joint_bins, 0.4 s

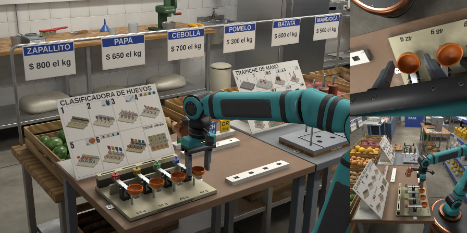R joints -23 -18 119 0 79 15, 439 158 84, 0 0 -100, -13 99 0, 64. Camera -842 872 767, 85 -42 -32, -44 -90 0

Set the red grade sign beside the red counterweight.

131 129 121 128 134 125 149
